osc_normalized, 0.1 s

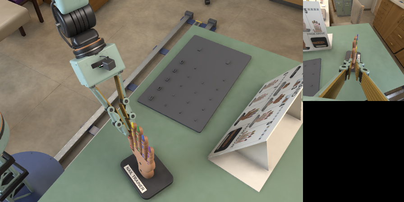R 586 256 189, 54 -20 -82, -36 -93 -1, 12. Base. Camera 972 -135 968, -37 51 -78, 84 55 -5

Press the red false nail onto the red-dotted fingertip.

[0.002, -0.006, 0.032, 0.000, 0.000, 0.000, 0.41, 0.000, 0.000, 0.000]
